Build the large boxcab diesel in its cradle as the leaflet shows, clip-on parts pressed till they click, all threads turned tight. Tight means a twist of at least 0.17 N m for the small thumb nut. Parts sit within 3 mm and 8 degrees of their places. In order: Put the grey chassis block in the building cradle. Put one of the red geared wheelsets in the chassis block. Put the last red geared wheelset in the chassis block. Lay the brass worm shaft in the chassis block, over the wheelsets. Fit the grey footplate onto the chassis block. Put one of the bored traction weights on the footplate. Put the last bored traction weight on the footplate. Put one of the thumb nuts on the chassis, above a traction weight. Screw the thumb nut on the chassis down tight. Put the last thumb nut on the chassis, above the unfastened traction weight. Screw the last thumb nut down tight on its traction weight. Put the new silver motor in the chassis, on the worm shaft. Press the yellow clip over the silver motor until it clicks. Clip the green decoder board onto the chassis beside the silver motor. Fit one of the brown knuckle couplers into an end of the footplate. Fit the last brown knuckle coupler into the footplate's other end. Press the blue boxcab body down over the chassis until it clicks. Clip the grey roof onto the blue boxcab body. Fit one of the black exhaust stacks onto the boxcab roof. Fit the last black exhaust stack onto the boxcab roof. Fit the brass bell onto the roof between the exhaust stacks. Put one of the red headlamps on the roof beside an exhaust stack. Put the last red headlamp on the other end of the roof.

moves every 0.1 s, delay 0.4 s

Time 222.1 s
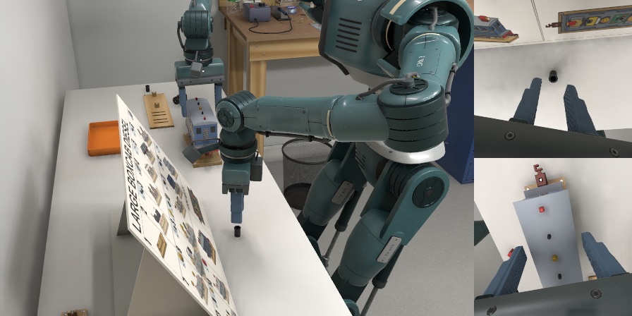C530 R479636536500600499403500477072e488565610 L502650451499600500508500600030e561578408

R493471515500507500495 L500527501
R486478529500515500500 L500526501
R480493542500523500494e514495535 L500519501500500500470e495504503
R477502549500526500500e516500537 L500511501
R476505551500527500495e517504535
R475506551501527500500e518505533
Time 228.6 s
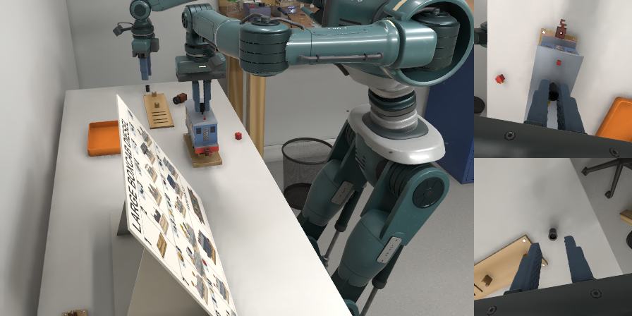C530 R430650638499600501508499600030e503576640 L481631532500600501403500476012e513572464

L500502499
R499500500
L501502498
L501504498
L500505499
L499503500
hold
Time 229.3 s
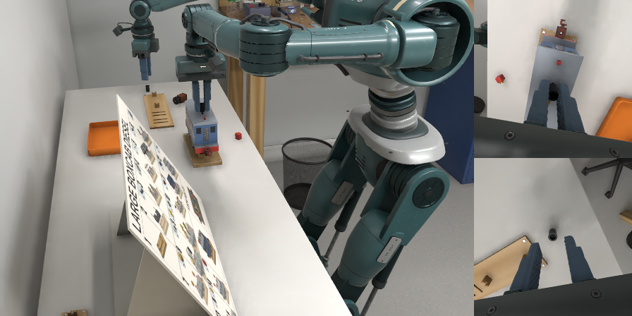C530 R430650638500600501508499600030e503576640 L481631532500600501403500476012e513572464

L500501500
hold
L500502500
L500505500
L500509500
L500510500
L500508499
L500503499e500498499
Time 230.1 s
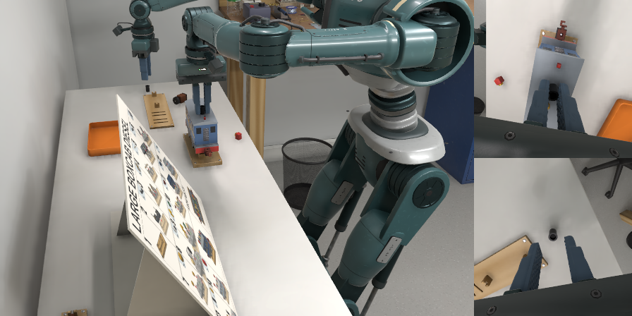C530 R430650638499600501508499600030e502576640 L481632531500600501403500476012e513573464

L500499500e500495501
L500498500
hold
hold
hold
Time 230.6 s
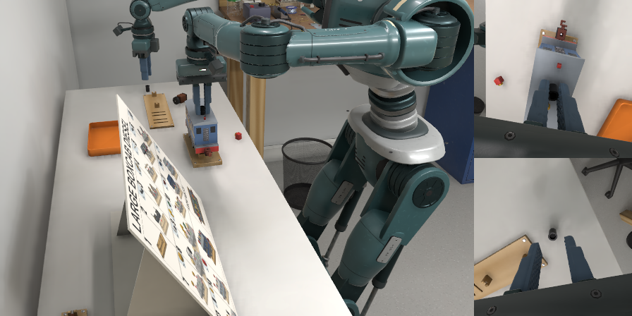C530 R430650638499600501508499600030e502576640 L481633531500600501403500477012e513572464

L500498499500500500512
hold
L500498500
hold
hold
hold
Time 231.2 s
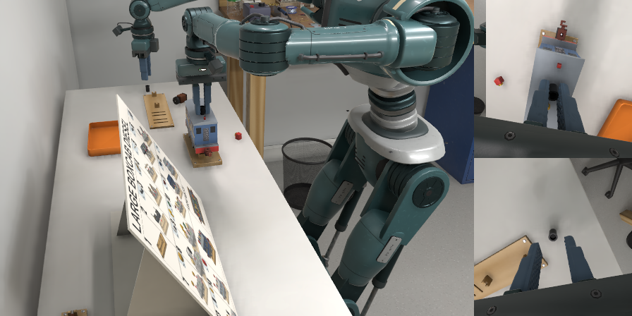C530 R430650638500600501508499600030e502576640 L481632531500600501403500476012e513572464

R500514500 L502483499500502500500
R500527500499501500500 L506469497500506500500
R500527500 L521479490500521500500
R500519500500500500470 L539498482500537500500
R500509499 L548510477500544500500
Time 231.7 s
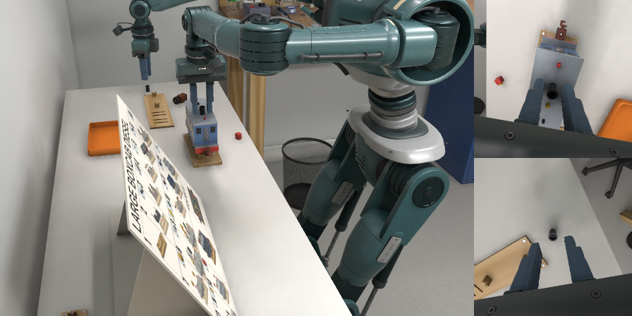C530 R430651638499600501508499600030e502576640 L481631531500600500403500477024e513571464

L550517476500547499500
R500500501 L549520478500546499500
L545521479500542500500
L535525483500533500500
L525526489499523499500
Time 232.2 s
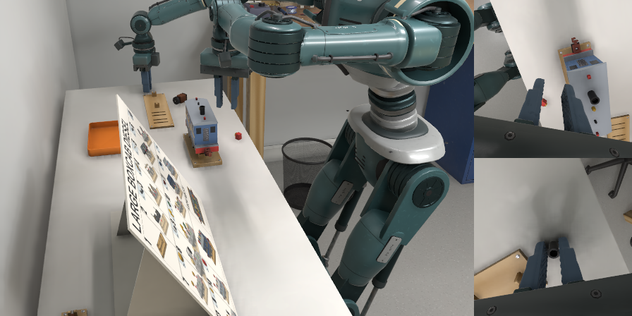C530 R430661638500600500509500600013e501582637 L499626523499600500406499534024e517568452

L513517495499512499500
hold
hold
hold
L500500500
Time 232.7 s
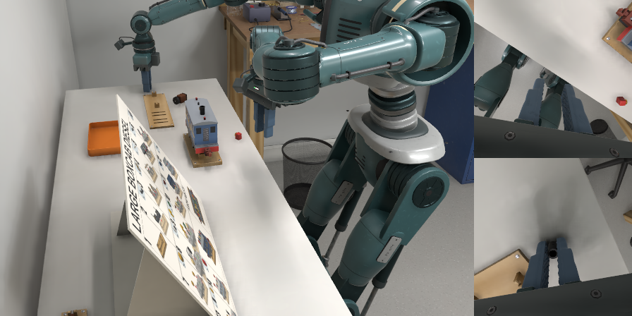C530 R430661638500600500509500600012e501582637 L518639514500600500444500583024e522575440

R500498500
R500488500
R500476499e503484506
R502467495500497500500
R506465488500493500500
R513471475500486500500
R520479463500478499500
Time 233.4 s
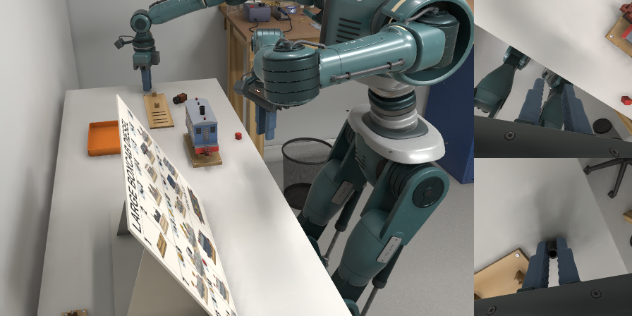C530 R430659638500600500509500600012e501581638 L518640514500600499445500583024e523575440

R524484455500474499500
R524487452499472499500e507492506
R525489452499471499500e503490502
R525489452500471499500
R525489451500472500500
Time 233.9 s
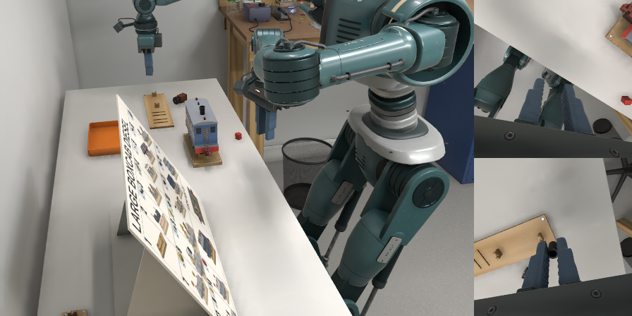C530 R435643627499600501487499599012e506571645 L518640514500600499444500583024e523575440

R525489451499472500500
R525488452499471499500
R525488452500471499500e489492487
R524489452500472500500e486490482
R525489452500472499500e484491478
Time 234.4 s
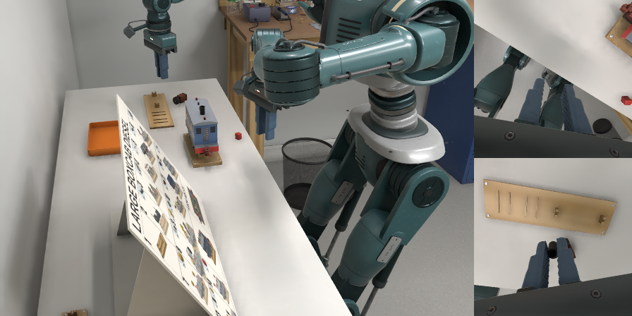C530 R449636600499600501437499578012e507567645 L518640514500600499444500583024e523575440

R525488452500472499500e484493477
R524489452499472500500e484493474
R523491454499472500500e484493471
R522493457500474500500e485494470
R518502465500480500500e487500473
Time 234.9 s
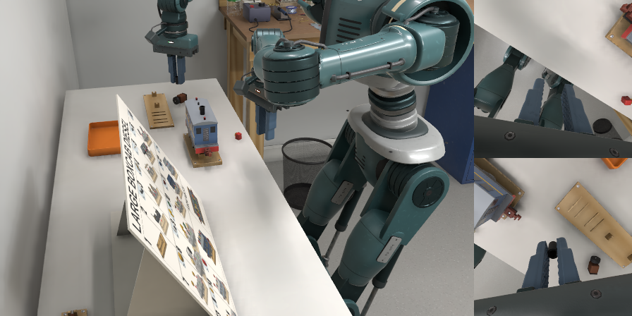C530 R463630573499600501406499533012e501563637 L518640514500600499444500583024e523575440

R513511474499485500500e491503481
R507510487499492499500e495503489 L500500500
hold
hold
hold
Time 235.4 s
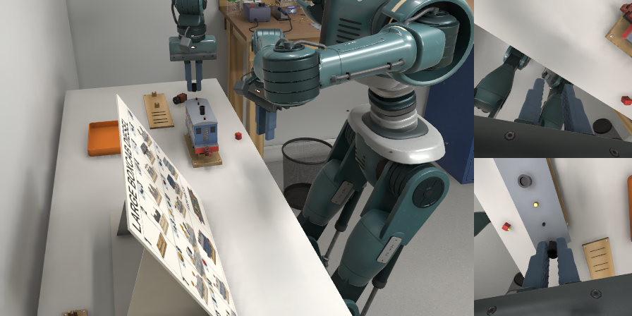C530 R475626549499600501401499484012e492560621 L518640514500600499444500583024e523575440

hold
R500503500
R500506500500500501500
R500507499
R500506500
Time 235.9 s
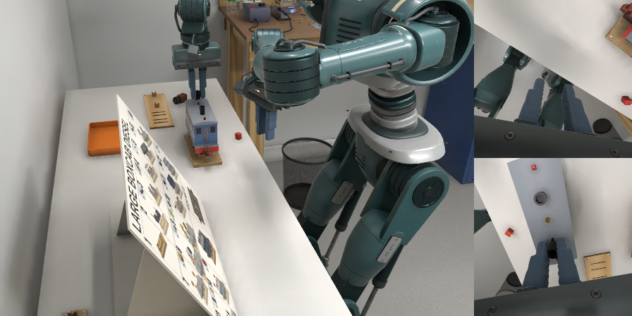C530 R477629546500600500403500477012e491561619 L518640514500600499444500583024e523575440

R500506500
R500505500
R500503500
hold
hold
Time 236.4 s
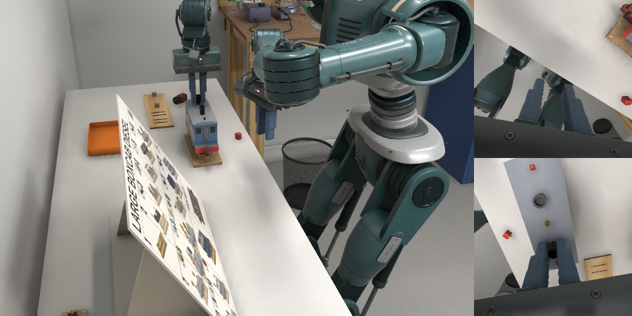C530 R477632546499600500403499477012e491562618 L518640514500600499444500583024e523575440

R500506500
R500509500
R500509501
R500508500
R500503500
R500499500
R500498500
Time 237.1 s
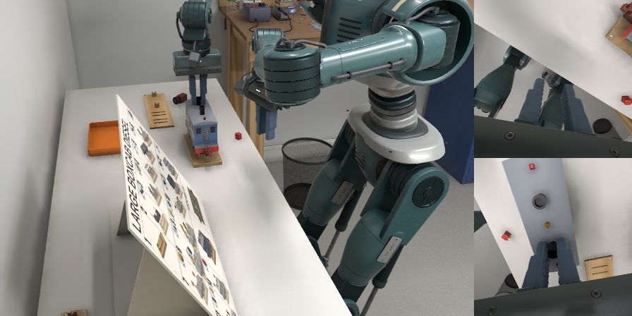C530 R477633546498600500403498477012e490563618 L518639514500600499444500583024e523575440

hold
hold
hold
R500498500500500500512
hold
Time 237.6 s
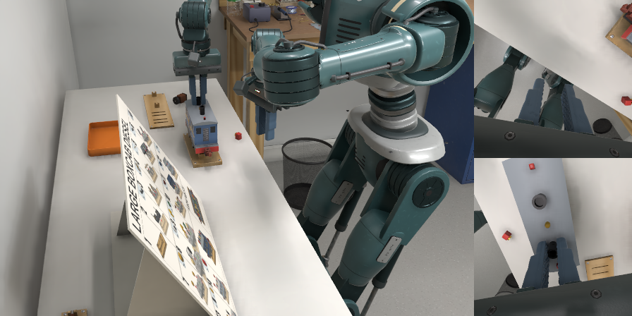C530 R477633546499600500403499477012e491563618 L518640514500600499444500583024e523575440

hold
hold
hold
hold
R500485500
R499472496500501500500
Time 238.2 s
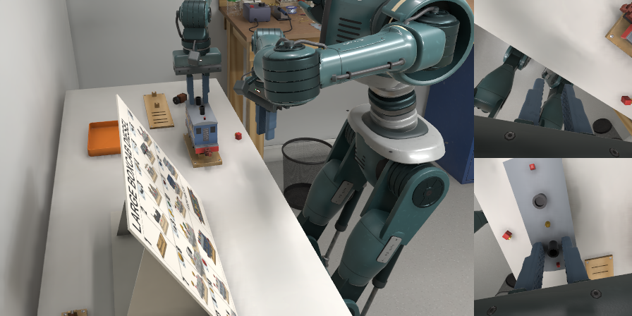C530 R477632546499600500403499477024e491563618 L518640514500600499444500583024e523575440

R494477481498505500500
R489491464495509499503e492496473
R486503455494511499500e490502465
R485510452494512499500e490509462
R484514451493512500500e492511462
R484515450493512501503
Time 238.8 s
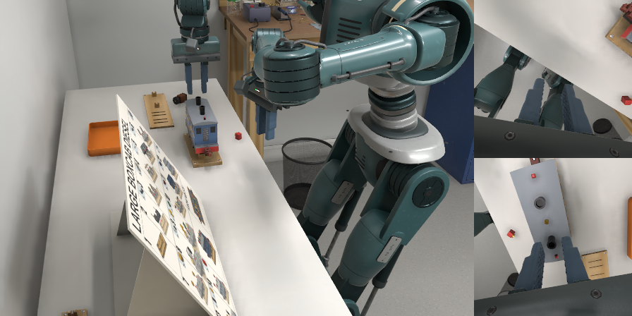C530 R476624542499600499402499481024e490560616 L518639514500600499444500583024e523575440

R484515450493512501500
R484514450493512501500
R484515453494512501500
R485518456494511501500
R487522462494509502500e505515466
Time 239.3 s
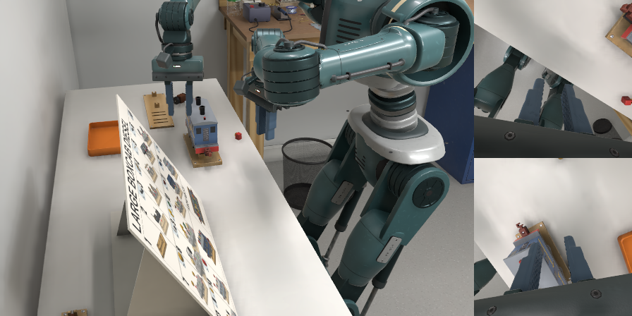C530 R468629516499599487400499503030e486564595 L518640514500600499444500583024e523575440

R489525470496507502503
R493530483498504501500
R498532494499502501500
R499520500
R500507501
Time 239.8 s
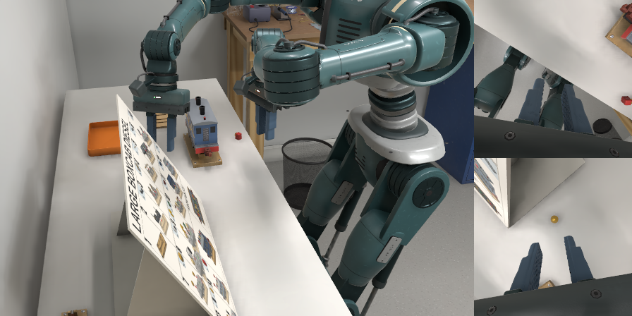C530 R460638491494597477403500524030e487573574 L518639514500600499444500583024e523575440

hold
R500500500
hold
hold
R500514500
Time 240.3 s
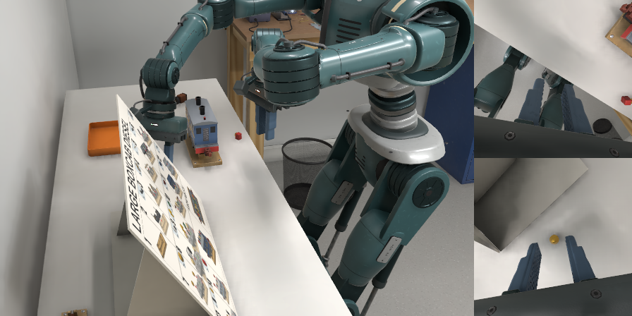C530 R458650487492597476404499528033e489580568 L518640514500600499444500583024e523575440

R500527500
R500527500
R500519500
R500510500499500500500
hold
hold
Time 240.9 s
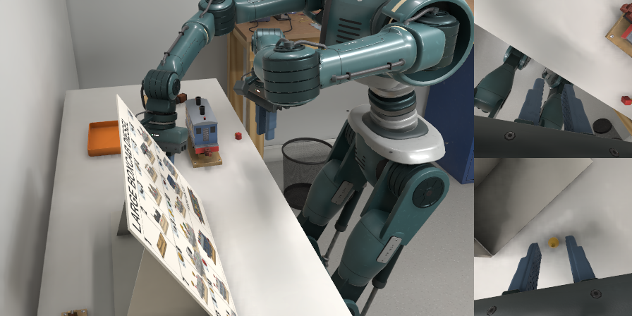C530 R458657487492597476404499528033e490584568 L518640514500600499444500583024e523575440

R500500500500500500467
hold
hold
hold
hold
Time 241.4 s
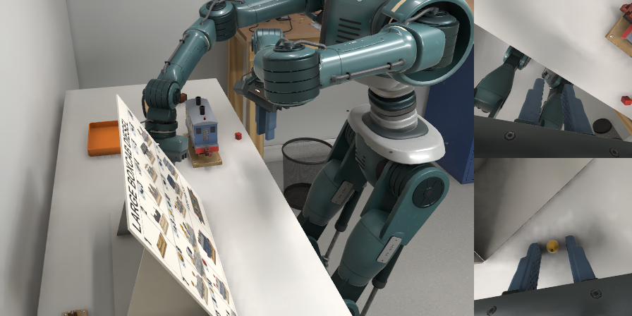C530 R458661487492596475404499528033e490587567 L518640514500600499444500583024e523575440

hold
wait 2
R500488500e498489502
R500475501
R501467504500499500500
R502465508500497500500
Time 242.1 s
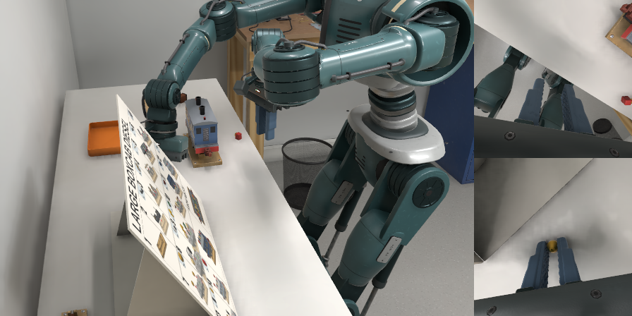C530 R458661487492596475404499528013e490587567 L518640514500600499444500583024e523575440

R503465519500494500500
R506469531500490499500e491478536
R508472540500487499500
R510474544500485499500
R513475544500485499500
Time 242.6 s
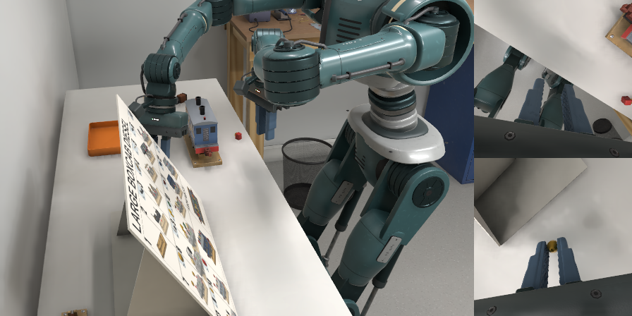C530 R458646489492596474403499524013e488579571 L518640514500600500444500583024e523575440

R516477543501486500500
R522478542501487500500
R528481541500488499500e510487544
R532484537500490499500
R533489533501491499500
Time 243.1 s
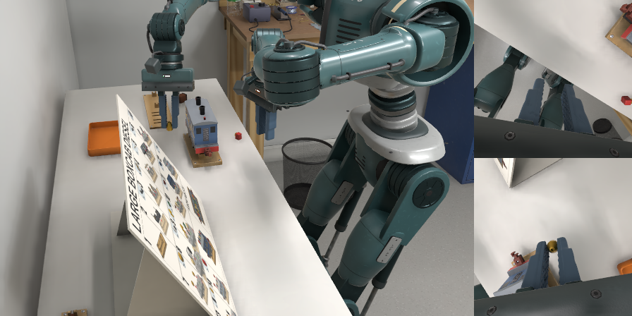C530 R464631512499596473400499499013e485569596 L518640514500600500444500583024e523575440

R529500525501493499500
R521510517500496499500
R511510509500498499500
R503504503500499500500
hold
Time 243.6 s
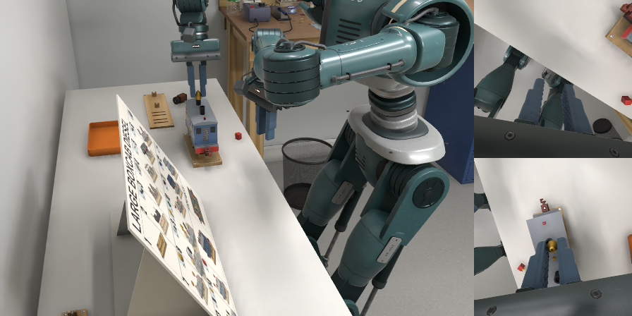C530 R480622532504597474402499480013e491564619 L518640514500600500444500583024e523576440

hold
R494505504
R488510508
R487512508
R490511506
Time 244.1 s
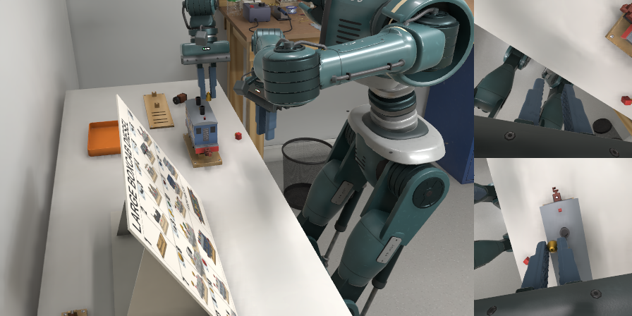C530 R484625536505597474403499477013e493566624 L518640514500600499444500583024e523576440

R495509503
R498507501
R500505500
R500505500
hold
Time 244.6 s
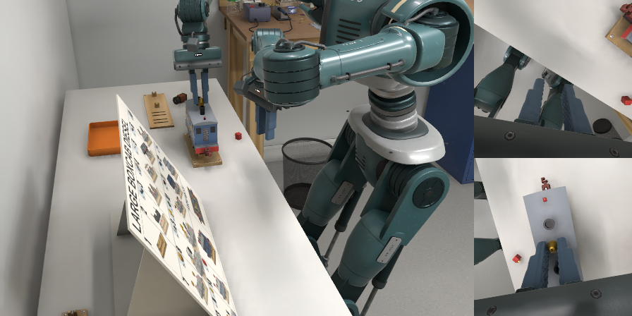C530 R479630539505597474403499477013e493568625 L518640514500600499444500583024e523575440

hold
R500506500
R500510500
R500511500
R500509500
R500504501e499497497
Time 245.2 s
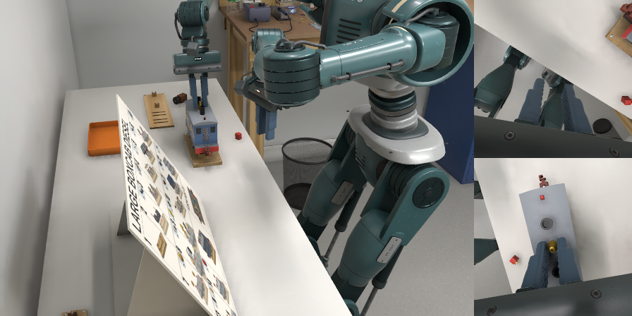C530 R479632539505596474403499477013e493570626 L518639514500600499444500583024e523575440

R500499501
R501498500
R501497500501500500500
hold
hold
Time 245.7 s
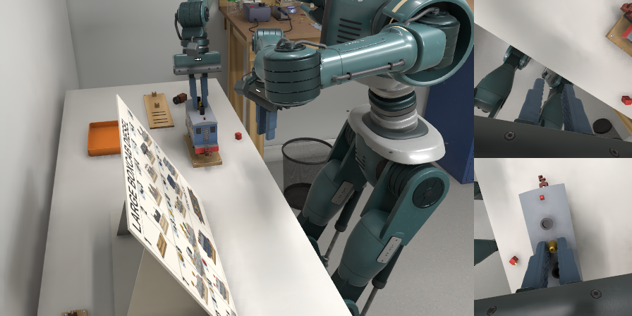C530 R478633539505596474403499477013e493569626 L518640514500600499444500583024e523575440

R500497500500500500512
hold
hold
hold
hold
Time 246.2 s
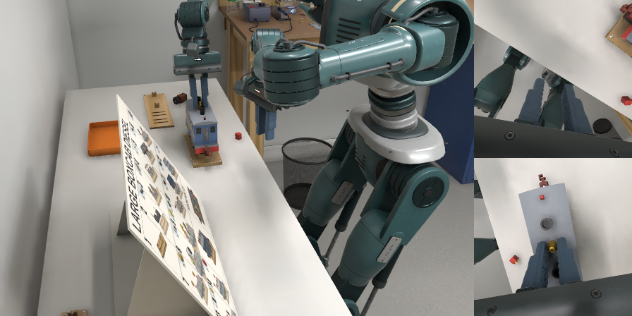C530 R479633539505597475403499477013e493569625 L518640514500600499444500583024e523575440

hold
R500501500
hold
R500501500
hold
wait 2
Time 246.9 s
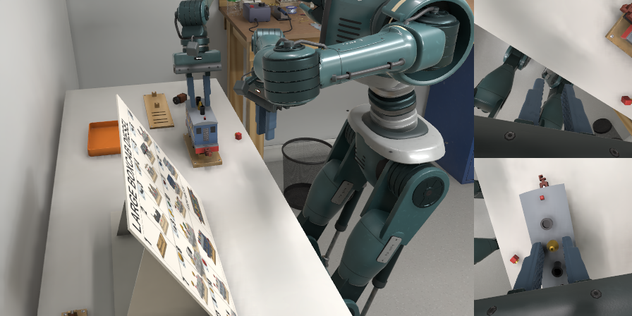C530 R479632539505597475403499477025e493568625 L518640514500600499444500583024e523575440

R501484501
R505470502500501500503
R521478507502506500500
R537496514505512501505
R543513520507517501500e507495512
R541526522508522500500e503501504
R529538522511529498500e497508497
